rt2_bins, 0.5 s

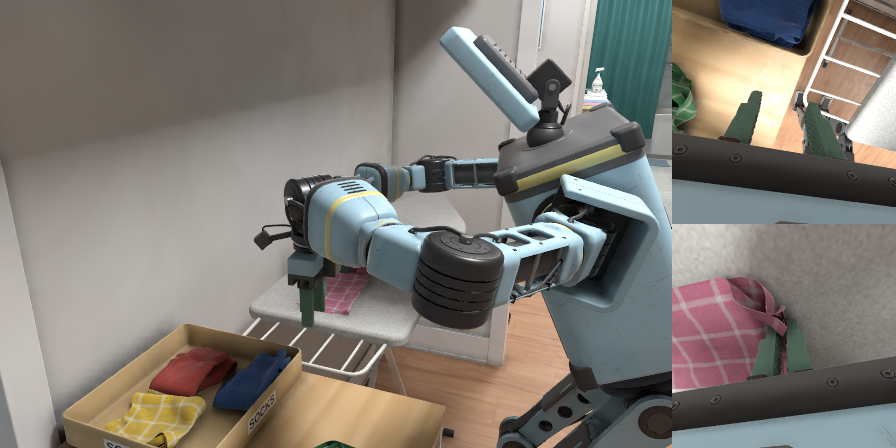R 552 -104 892, -2 7 -100, 6 -100 -7, 8. L 473 361 1013, 0 -1 -100, -1 -100 1, 47. Base. Camera 179 1154 1466, 29 -90 -33, -95 -30 -1

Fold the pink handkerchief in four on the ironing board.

0 128 131 135 127 128 128 250 128 128 128 128 128 128 146 128 128 128
